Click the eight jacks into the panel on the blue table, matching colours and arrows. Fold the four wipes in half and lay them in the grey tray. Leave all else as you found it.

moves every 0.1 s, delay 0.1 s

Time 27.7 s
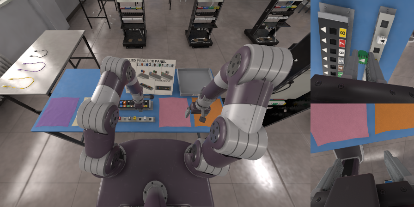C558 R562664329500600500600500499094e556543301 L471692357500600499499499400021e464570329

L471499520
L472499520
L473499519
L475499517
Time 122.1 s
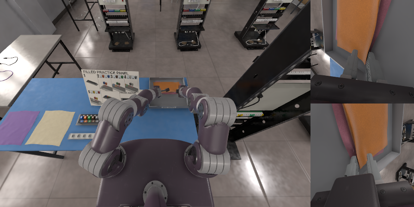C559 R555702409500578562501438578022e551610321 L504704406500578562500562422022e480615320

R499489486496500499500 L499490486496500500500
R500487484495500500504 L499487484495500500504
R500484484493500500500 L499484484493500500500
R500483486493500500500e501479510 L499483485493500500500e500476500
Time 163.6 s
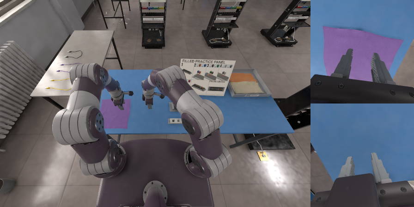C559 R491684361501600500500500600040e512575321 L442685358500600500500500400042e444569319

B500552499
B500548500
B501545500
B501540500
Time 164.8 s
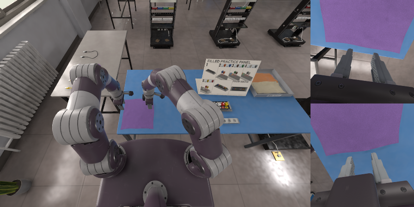C559 R492684361501600500500500600040e515575321 L442685358500600500500500400042e447569319

hold
hold
hold
hold
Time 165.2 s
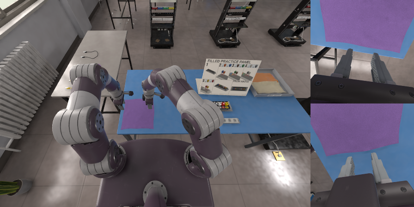C559 R491684361500600500500500600040e514575321 L441685358500600500500500400042e446569319

hold
hold
hold
R501502499 L501501499
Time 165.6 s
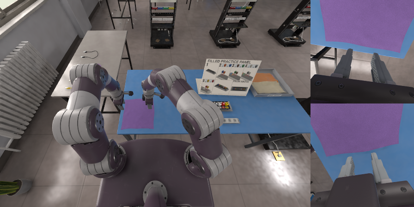C559 R491684361500600500500500600040e514575321 L441685358500600500500500400042e446569319

R501505498 L501505498
R502509498 L502510497
R502514497 L503514497
R503519496 L504518497
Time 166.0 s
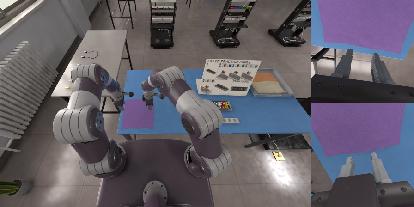C559 R491687361500600500500500600040e514578322 L442689358500600500500500400042e446572321

R503522496 L504522495
R503524496 L504524496
R503525496 L504525496
R503524497 L503524496
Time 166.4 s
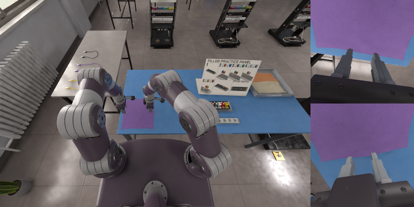C559 R492696359501600500500500600040e513583324 L443698357500600500500500400042e446578324

R502522498 L502522498
R501520498 L501519499
R500516499 L501516499
R500511499 L501511499
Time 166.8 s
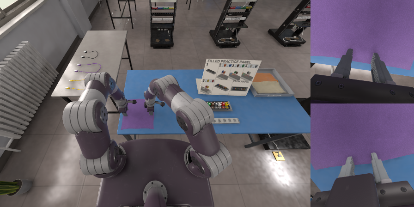C559 R493707358501600499500501600040e512593326 L443709356500600500500500400042e446588327

R501506499 L501506499
R501502499 L500502499
hold
R501502499500500500503
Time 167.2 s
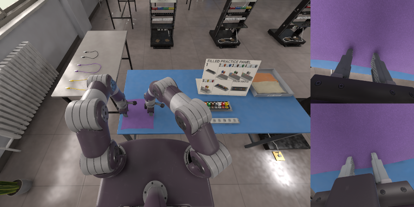C558 R492710359500600500500500600040e511594327 L443711356500600500500500400042e446589328

R501502499500500500503
hold
R501502499499500500497
hold
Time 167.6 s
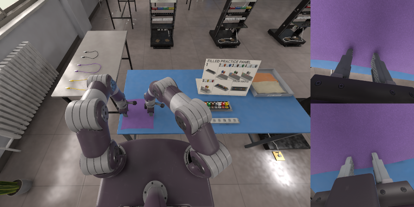C558 R492709359500600500500500600040e511594327 L443711356500600500500500400042e446589328

R501502499
hold
hold
R501502499500500500496 L501503499500500500493
hold
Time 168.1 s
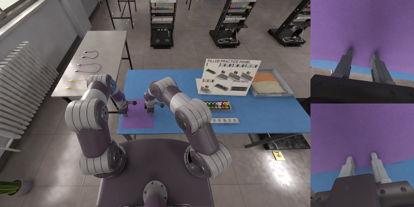C558 R492709359500600500500500600036e511594327 L443711356500600500500500400041e446589328

hold
hold
R501502498499500500494 L500503500501500499494
hold
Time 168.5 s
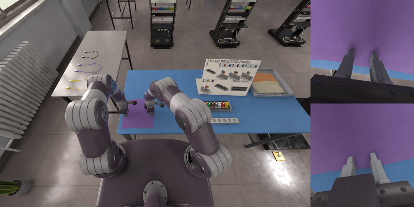C558 R492709360500600500500500600031e511594327 L443711356500600500500500400031e446589328

hold
hold
R501502498500500500495 L500503500500500500495
hold
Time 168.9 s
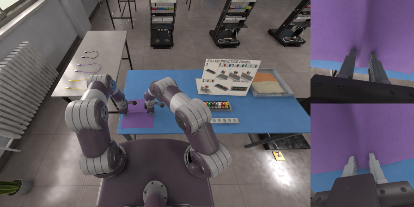C558 R492709360500600500500500600031e511594327 L443711356500600500500500400031e446589328

hold
hold
R501502498499500500494 L500503500501500500494
hold
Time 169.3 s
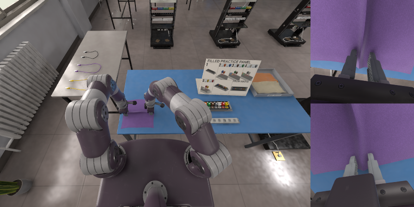C558 R492709359500600500500500600021e511594327 L443711356500600500500500400021e446589328

hold
hold
R501502498500500500496 L500503499500500500495
hold
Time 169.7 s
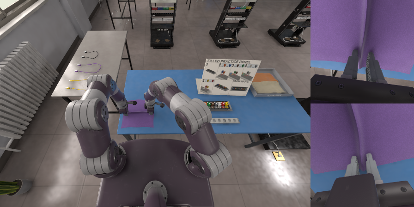C558 R492709360500600500500500600017e511594327 L443711356500600500500500400017e446589328

hold
hold
R501502498499500500495 L500503500501500500495
hold
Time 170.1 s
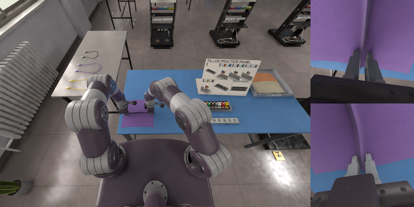C558 R492709359500600500500500600012e511594327 L443711356500600500500500400013e446589328

hold
hold
R501502498500500500495 L501503500500500500495
hold
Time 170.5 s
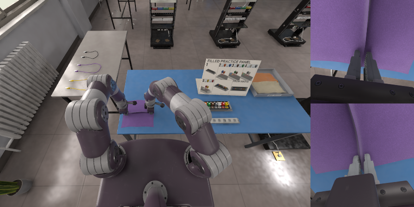C558 R492709359500600500500500600005e511594327 L443711356500600500500500400007e446589328

R501502499500500500503
hold
R501502498499500500495 L500503499500500499495
hold
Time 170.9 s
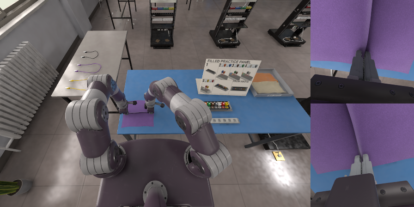C558 R492709359500600500500500600006e511594327 L443711357499600500500500400002e446589329

R501502499
hold
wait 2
R501497499 L501498498
R501492499 L501493498
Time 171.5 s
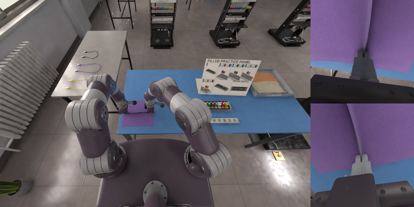C558 R492709359500600500500500600002e511594327 L443711356500600500500500400002e446589328

R501486499 L500486498
R501481498 L500480498
R501477498 L501477498
R501475499 L501475498
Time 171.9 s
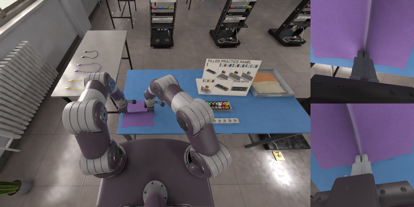C559 R493703358500600500500500600002e513587325 L443705355500600500500500400002e447582325

R501473500 L500473499
R501471499 L500471500
R501469499 L501469499
R501468499 L501467499
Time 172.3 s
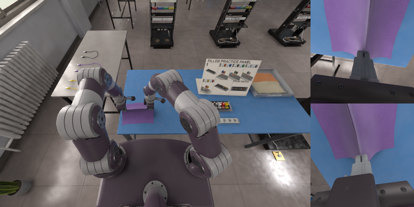C559 R493691358500600500500500600002e514577322 L443693356500600500500500400002e447572321

R501467499 L501467499
R501467499 L500468499
R501469499 L500469499
R500470500 L500470499
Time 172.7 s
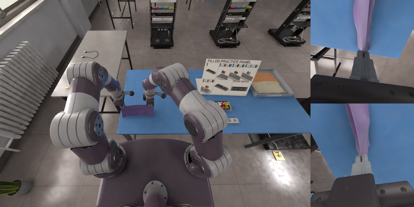C559 R493677359500600500500500600002e517567318 L443678356501600500500500400002e448562315

R500472500 L501472499500500501500
R501474499 L501474499
R501478499 L500477499
R501481500 L500480499
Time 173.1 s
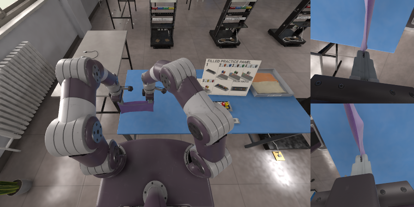C559 R493666359500600500500500600002e518562315 L444668356500600500500500400002e448556310

R501485500 L500485499
R501488499 L501488499
R501493499 L501493499
hold
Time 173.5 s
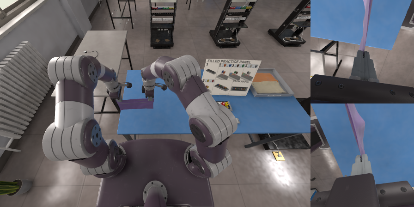C558 R493659359500600500500500600002e520558313 L444661356500600500500500400002e449552307

hold
hold
hold
hold
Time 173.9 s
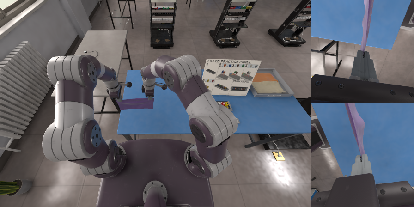C559 R493659359500600499500501600002e520558313 L444660356500600500500500400002e449553307

hold
hold
hold
hold
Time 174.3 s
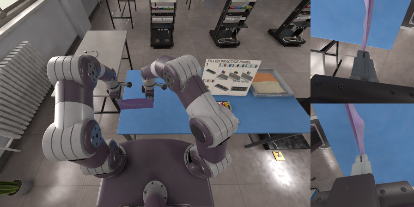C558 R493659359500600499500501600002e520558313 L444661356500600500500500400002e449553307

hold
B500497500
B500492500
B500487500
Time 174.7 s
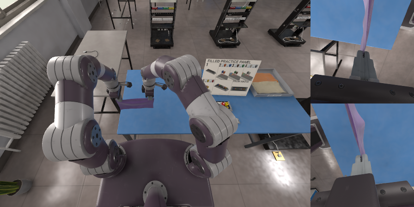C558 R493659359500600499500501600002e521558313 L444661356500600500500500400002e450553307

R503499499 B500482500
B500477500
B500473500
B500468500
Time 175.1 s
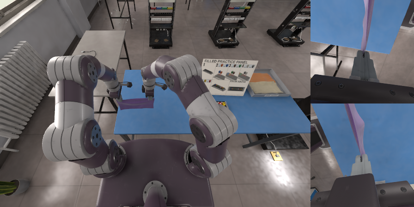C558 R493659359500600499500501600002e522558313 L444661356500600500500500400002e451553307

B500463500
B500459501
B500455501
B500451500
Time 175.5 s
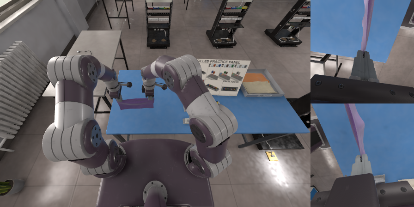C559 R493659359500600499500501600002e523558313 L444661356500600500500500400002e452553307

B500447500
B500444500
B500440500
B500437500
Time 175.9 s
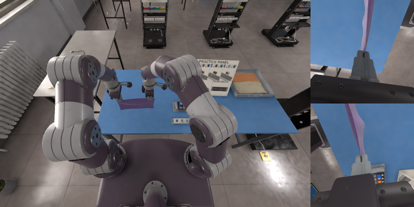C558 R493659359500600499500501600002e520558313 L444661356500600500500500400002e449553307

B500435501
B500434501
B500431500
B500429500
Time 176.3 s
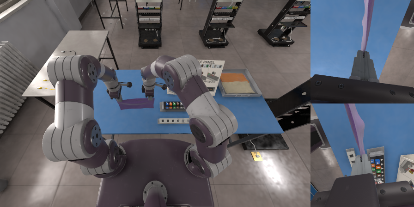C558 R493659359500600499500501600002e520558313 L444661356500600500500500400002e449553307

B501427500
B501426500
L501499499 B500426500
B500426501
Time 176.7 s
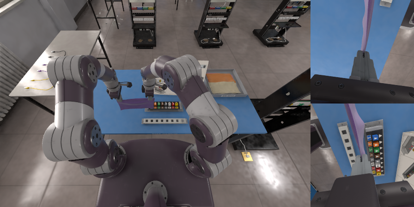C558 R493659359500600499500501600002e520558313 L444661356500600500500500400002e449553307

B500426501
B500427500
B500427500
B500428501
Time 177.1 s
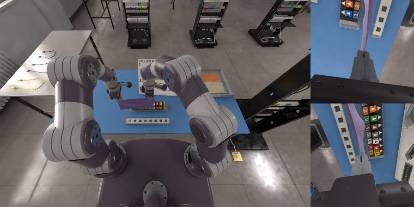C558 R493659359500600499500501600002e520558313 L443661356500600500500500400002e449553307

B500429501
B500431500
B500433500
B500436500
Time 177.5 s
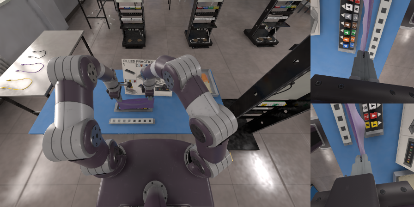C558 R492659359500600499500501600002e523558313 L443661356500600500500500400002e452553307

B500439500
B500442500
B500445501
B500449501
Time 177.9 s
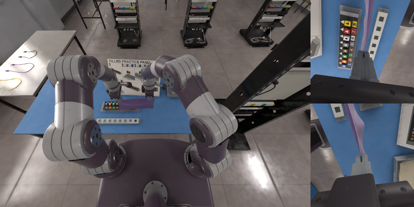C559 R492659359500600499500501600002e522558313 L443661356500600500500500400002e451553307

B500453500
B500457500
B500461500
B500465500
